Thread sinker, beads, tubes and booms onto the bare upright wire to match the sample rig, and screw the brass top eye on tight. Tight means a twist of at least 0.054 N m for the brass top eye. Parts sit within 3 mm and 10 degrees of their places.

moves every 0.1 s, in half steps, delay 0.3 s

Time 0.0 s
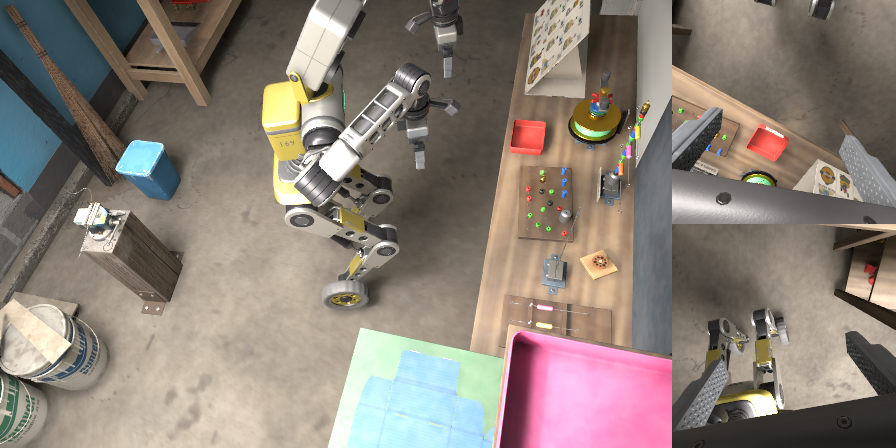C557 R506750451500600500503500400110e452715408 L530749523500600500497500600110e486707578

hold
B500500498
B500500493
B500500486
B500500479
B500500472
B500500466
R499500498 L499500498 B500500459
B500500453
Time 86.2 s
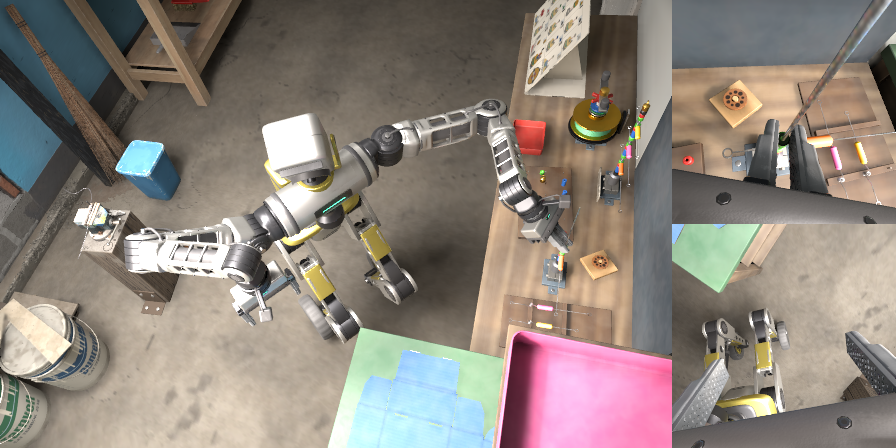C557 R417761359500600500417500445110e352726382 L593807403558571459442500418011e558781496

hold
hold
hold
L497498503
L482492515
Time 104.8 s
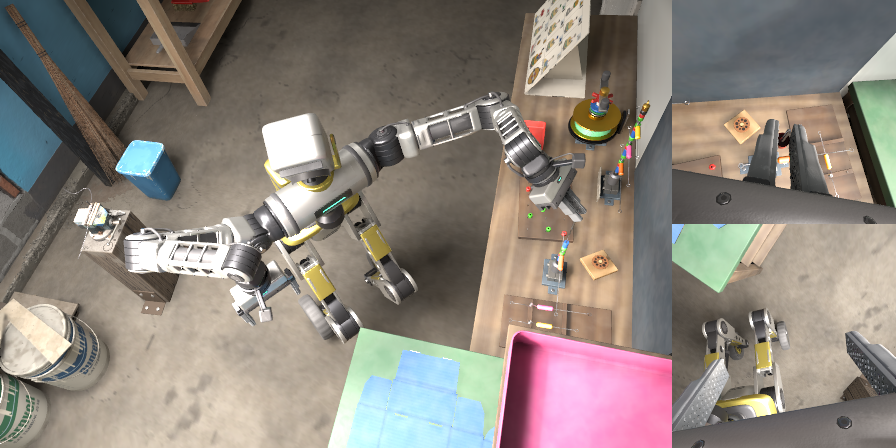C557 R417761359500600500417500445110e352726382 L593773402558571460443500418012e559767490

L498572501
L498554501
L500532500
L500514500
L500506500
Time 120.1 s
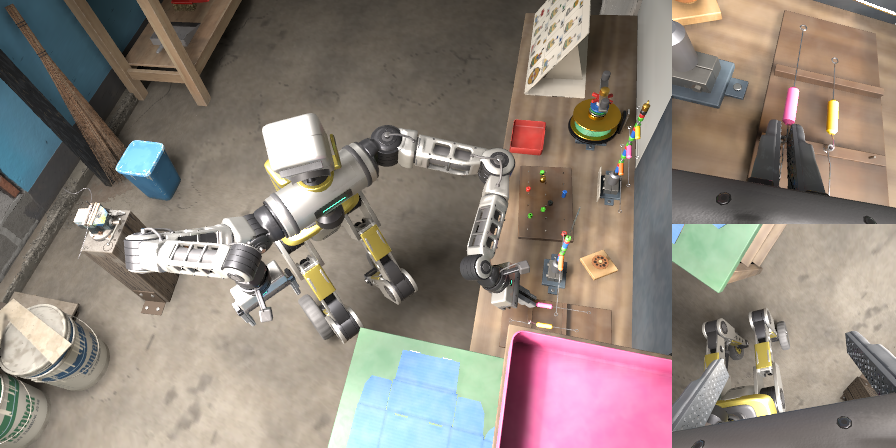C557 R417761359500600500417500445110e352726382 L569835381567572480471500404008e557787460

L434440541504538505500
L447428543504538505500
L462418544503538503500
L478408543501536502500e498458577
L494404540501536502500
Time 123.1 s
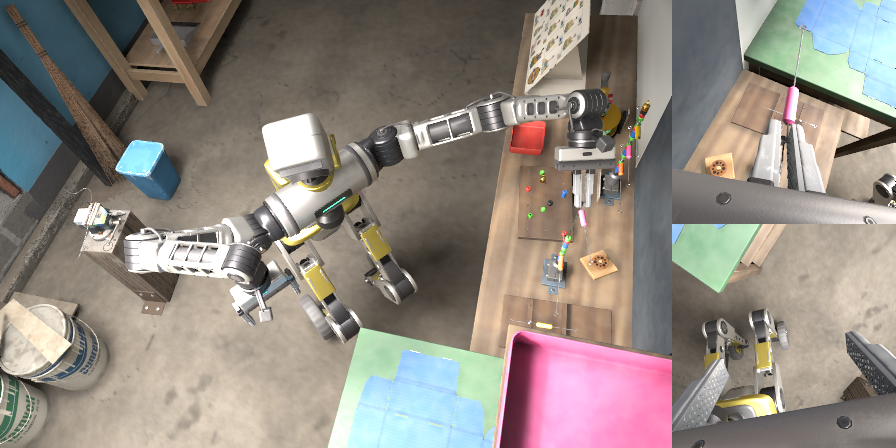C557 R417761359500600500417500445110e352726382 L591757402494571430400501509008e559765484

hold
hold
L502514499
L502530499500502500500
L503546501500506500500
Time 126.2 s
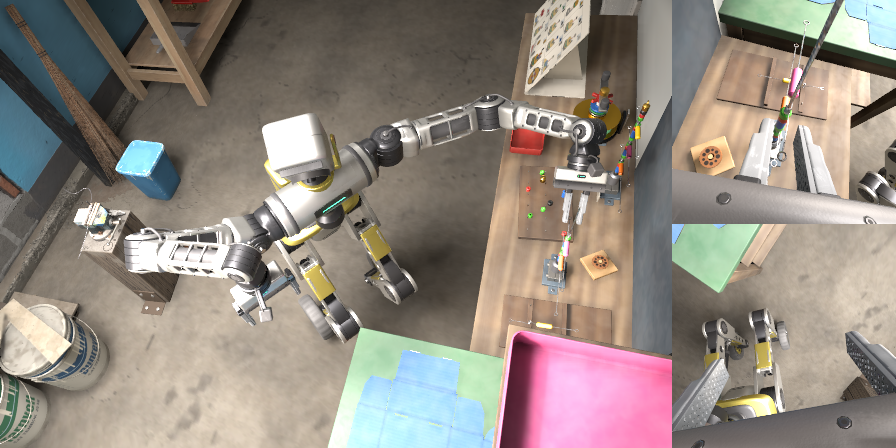C557 R417761359500600500417500445110e352726382 L595787415484571431403500523020e557776502

L504460568500462500504
L503470560500460500500
L502484552500460500500
L501496542500462500500
L501512534500462500500e473508539
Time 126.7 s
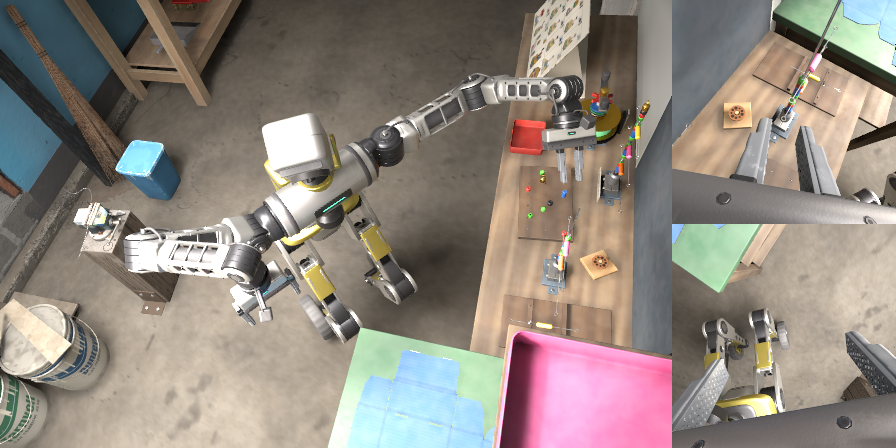C557 R417761359500600500417500445110e352726382 L596775435508570429401500489024e548775519

L501524527500460500503
L501534523501460502500
L502546518501462502500
L503556514500462500500
L501564510503460501500
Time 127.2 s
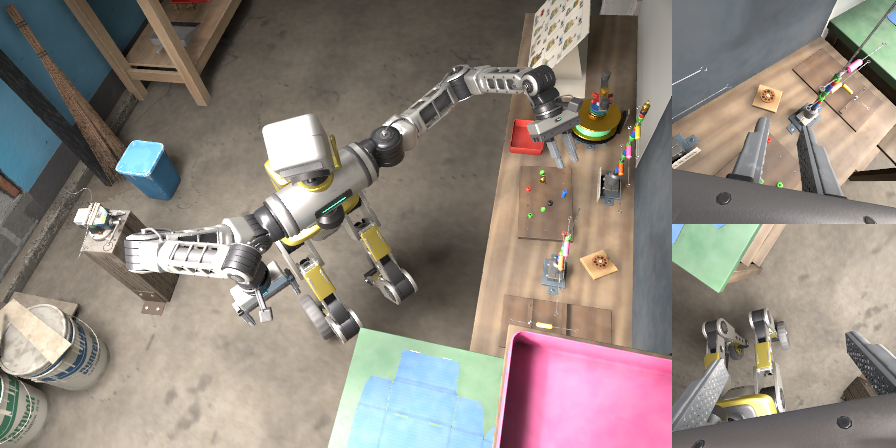C557 R417761359500600500417500445110e352727382 L597776445534570437412500453027e540776530

L499570509501460502500
L499574509500460500500
L499578511500460500500e497500503
L499582509501460502500
L497584509501462502500
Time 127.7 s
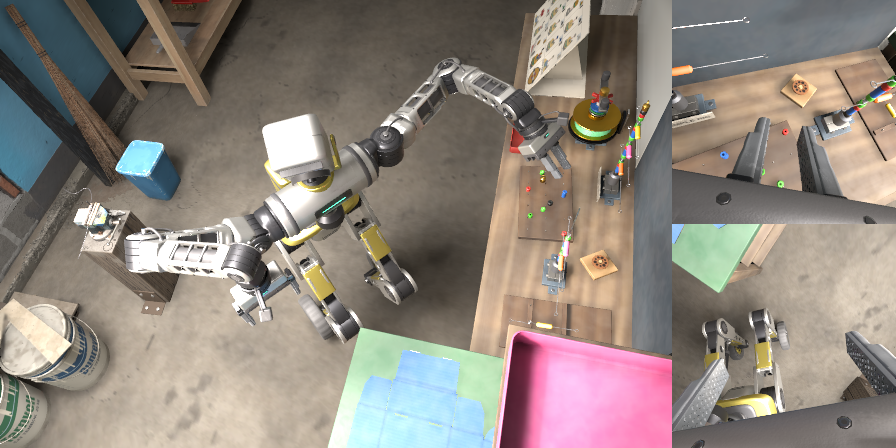C557 R417761359500600500417500445110e352727382 L597793449553570453434500425027e534773535

L496586512500460500500
L494586515500460500500
L494588513500460500500
L496582512500462500500
L497572509500468500500
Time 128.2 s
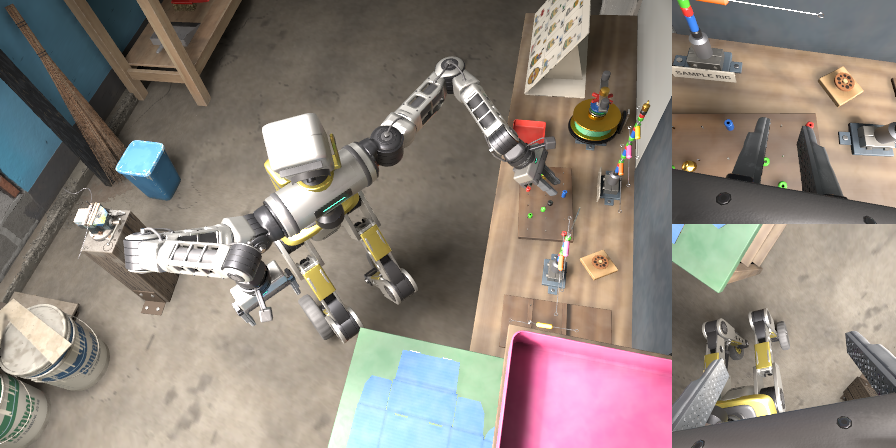C557 R417761359500600500417500445110e352726382 L596815451566571476465500406027e537773533

L498550507500478500500
L499524504
hold
hold
hold
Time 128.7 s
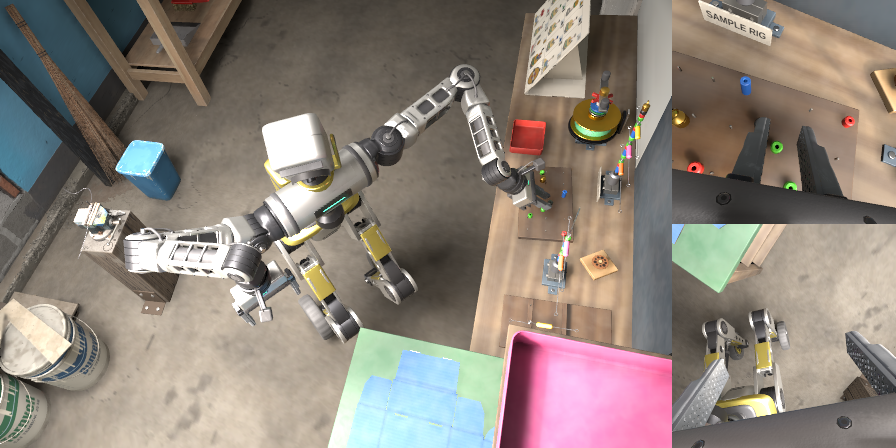C557 R417761359500600500417500445110e352726382 L595833454570571494492500400027e544775525

L500514500500500500497
L498528501500500500497
L498534501
L500530500
L500520500
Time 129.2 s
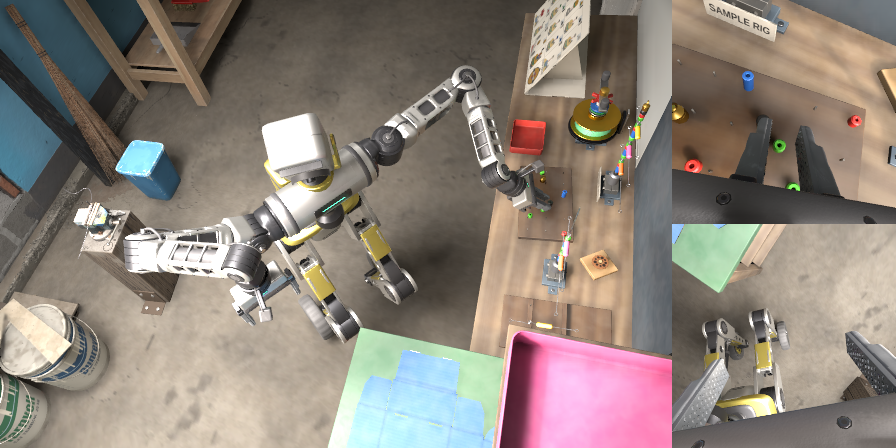C557 R417761359500600500417500445110e352726382 L595836454570571495492500400024e544775525

hold
L500502500
L500500500500500500496
hold
hold
L500500500500500500496
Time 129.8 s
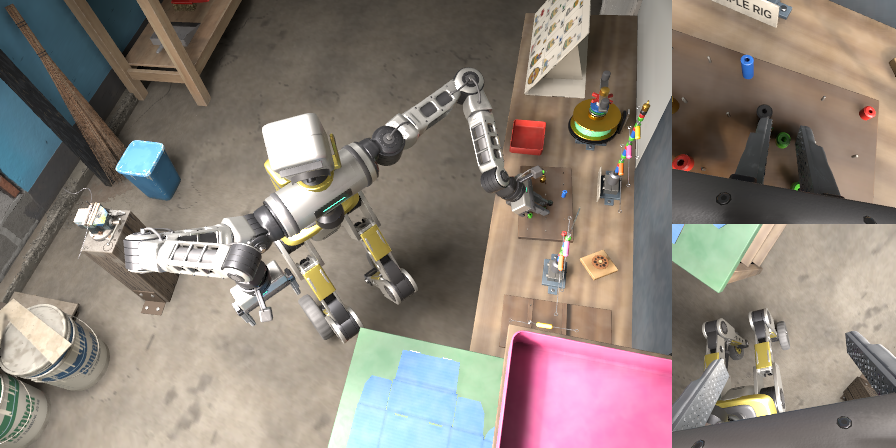C557 R417761359500600500417500445110e352726382 L595841454570571494492500400024e545776524

hold
L500500500500500500496
hold
L500500500500500500497
hold
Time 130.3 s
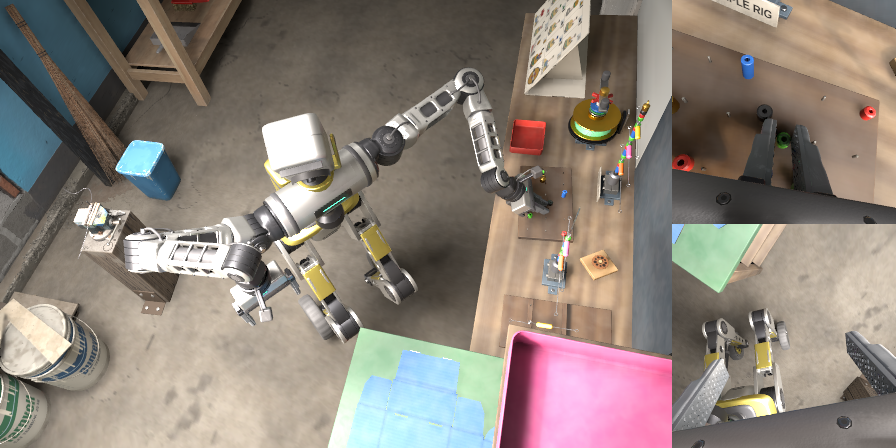C557 R417761359500600500417500445110e352726382 L595841454571571494492500400013e545776524

L500500500500500500497
L500500500500500500497
L500500500500500500497
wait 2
L500486500
L499468498
L499450490500502500500
L499436479500504500500
L499422465499506498500
L499414452499508498500
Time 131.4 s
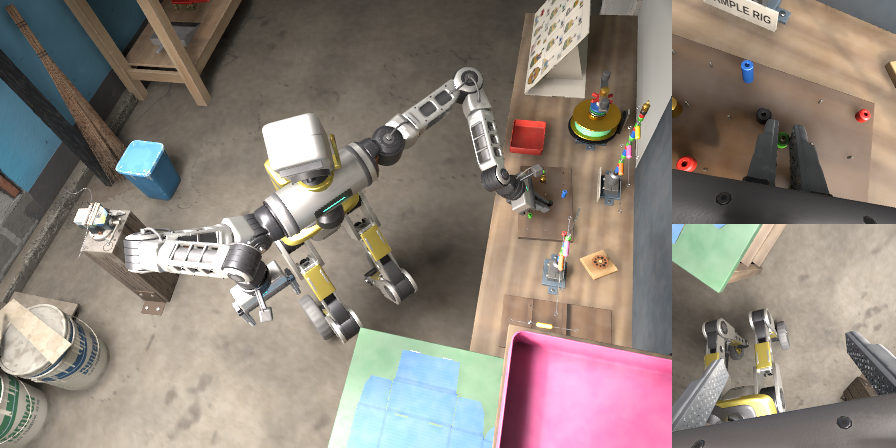C557 R417761359500600500417500445110e352726382 L595836454570571494492500400012e544775525

L496410444499508498500
L494410443499508498500
L492408444499510498500
L491408446499512498500
L487406449499512498500
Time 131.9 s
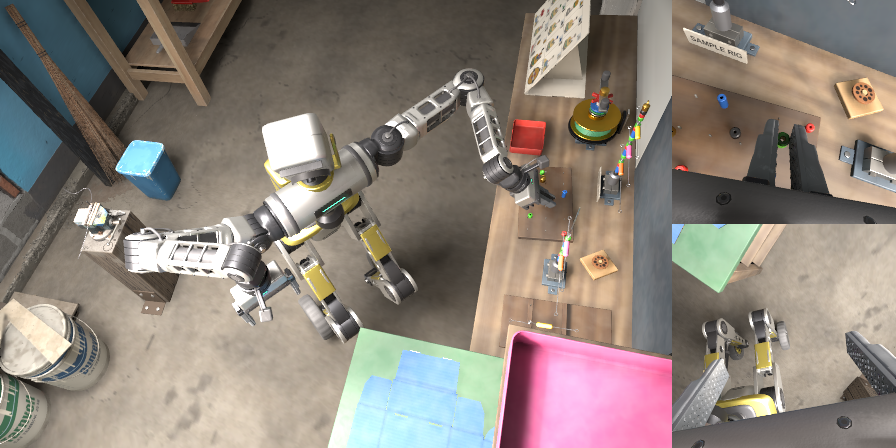C557 R417761359499600500417500445110e352726382 L594814442571570489485500401012e549776519

L484404453499514496500
L484404457501516496500
L481402462499516496500e515478455
L479400467499518496500
L477398470499522496500
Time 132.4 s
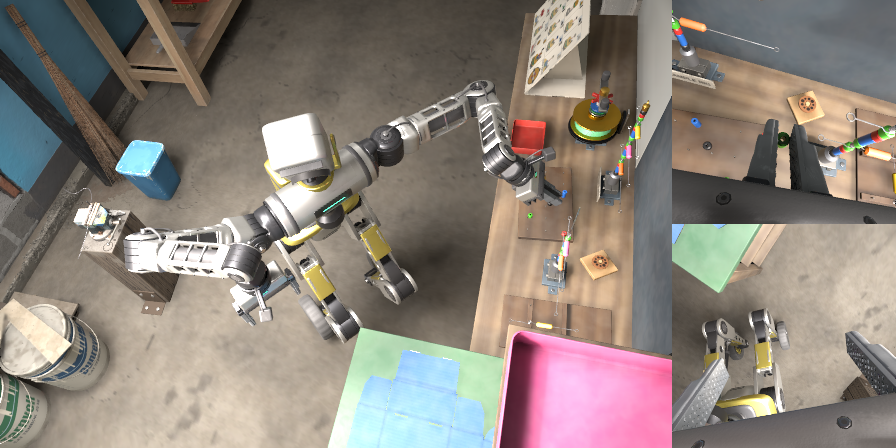C557 R417761359499600500417500445110e352726382 L591789429571568481474500404012e555776506

L482404466499526498500
L488410458501528502500
L506432437501526504500
L524460420504522505500
L536488429504514505500
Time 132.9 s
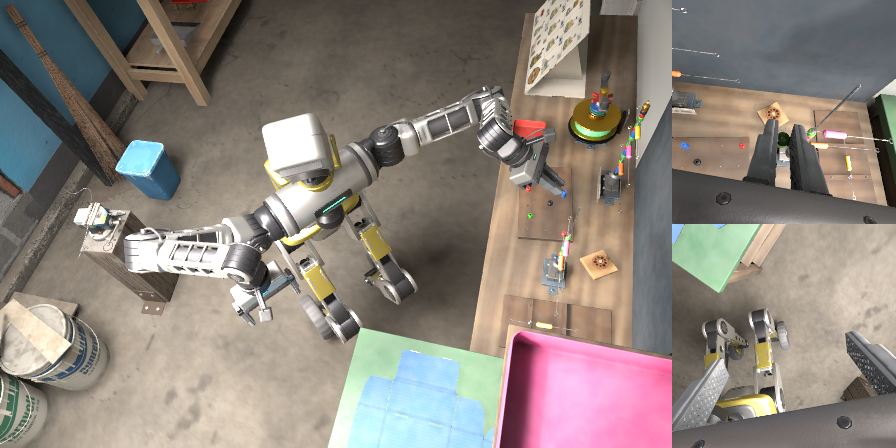C557 R417761359499600500417500445110e352726382 L586763420566567466455500411012e558768494

L534504451503506503500
L525508473501502502500
L512504485
hold
L502500499
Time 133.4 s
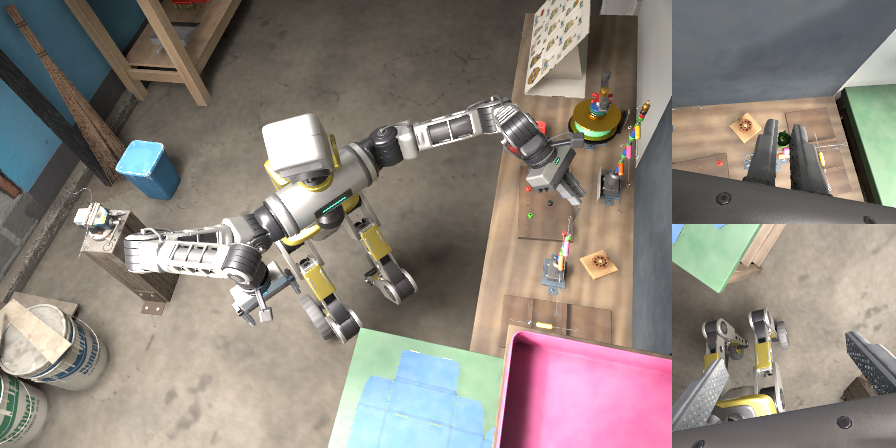C557 R417761359499600500417500445110e352726382 L592756404558571460442500418012e559764480

hold
hold
L500506500
L500512500
L500516500
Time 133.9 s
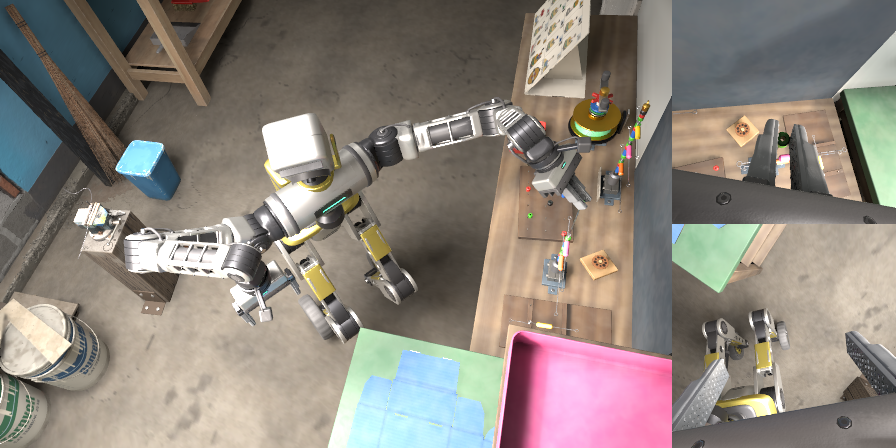C557 R417761359500600500417500445110e352726382 L593756403558571459442500418012e559764480

L500518500
L500526500
L501540502e501512521
L501560502e500518532
L500576500
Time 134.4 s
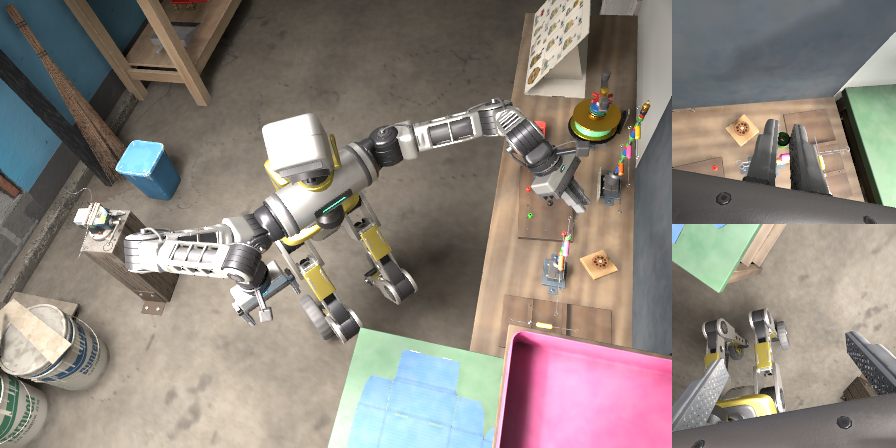C557 R417761359500600500417500445110e352726382 L593761402558571459442500418012e559767482

L500588500
L500586500
L500572500
L500556500
L500534500
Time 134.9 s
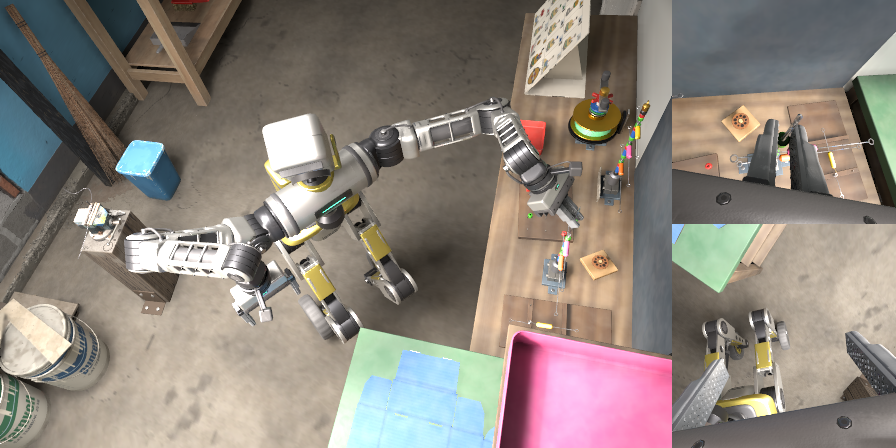C557 R417761359500600500417500445110e352727382 L593780403558571459442500418012e559773490

L500516500
hold
hold
hold
L500502500500500500513
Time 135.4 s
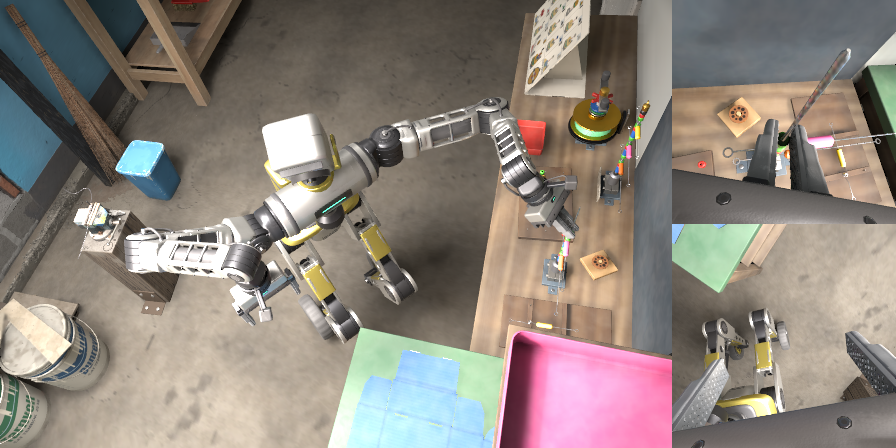C557 R417761359500600500417500445110e352727382 L593788403558570459442500418012e559776492

hold
hold
hold
L490494508
L473488520
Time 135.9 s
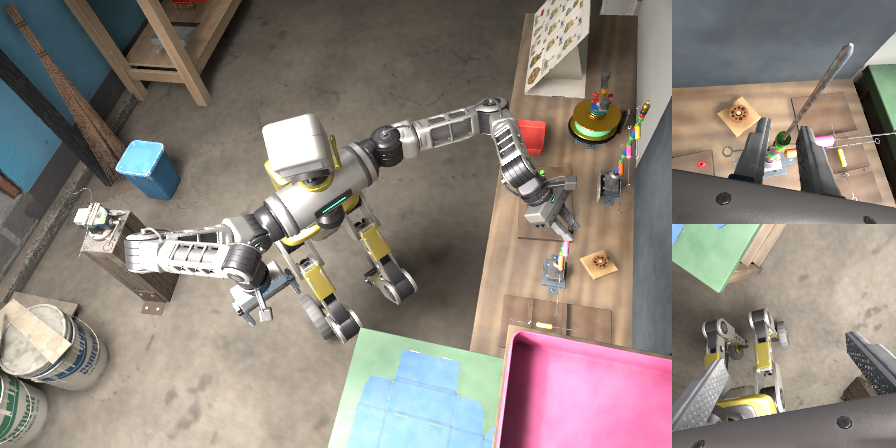C557 R417761359500600500417500445110e352727382 L593789403558571459442500418025e559776493

L456482533
L448480547
L463496561
L494526576
L523552581500498500500
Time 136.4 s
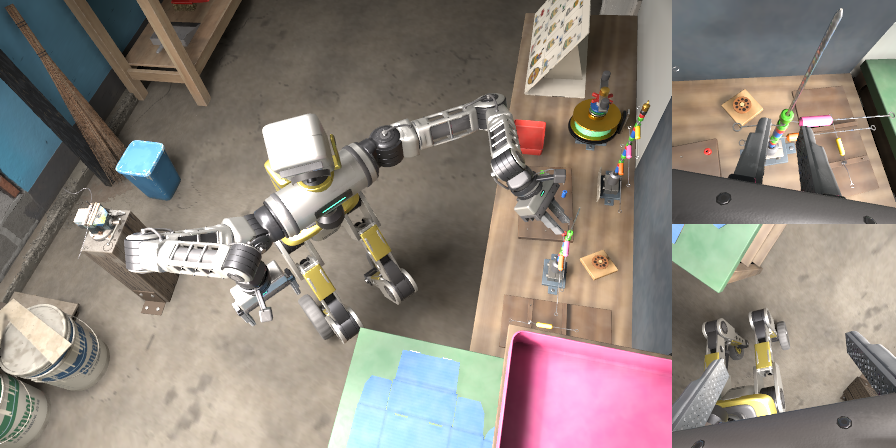C557 R417761359500600500417500445110e352727382 L585785409558570459442500418025e558775498

L536566577
L543570572
L543570572
L542568575500498500500
L543564578
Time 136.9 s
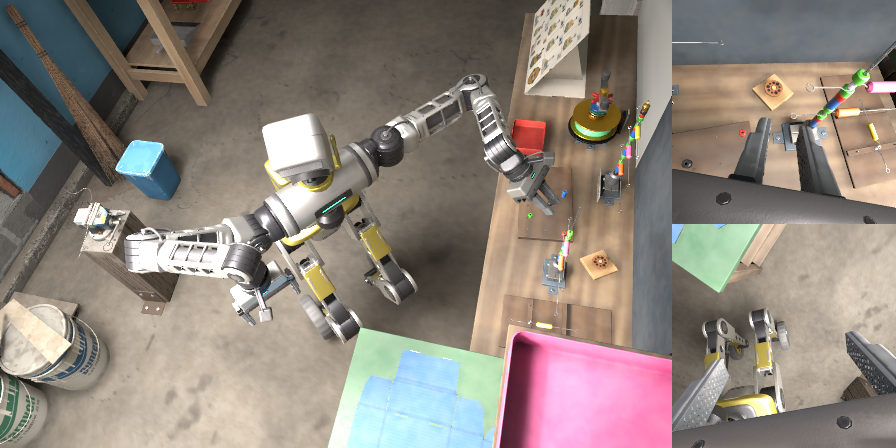C557 R417761359500600500417500445110e352727382 L590798429559570459443500418025e547776521

L544558580501498502500e454492547
L545554584e459498537
L548554581
L553556577502498499500
L548556562
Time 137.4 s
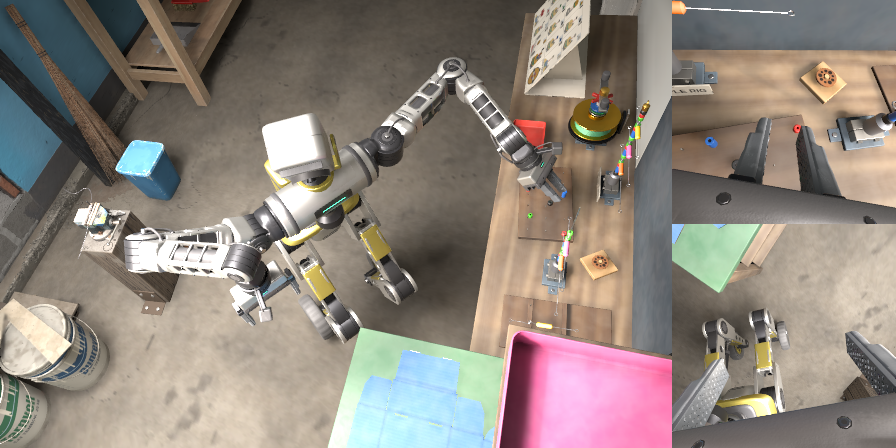C557 R417761359500600500417500445110e352726382 L601815450559571460444500417025e535773535

L532558540
L517546520
L506522506
hold
hold
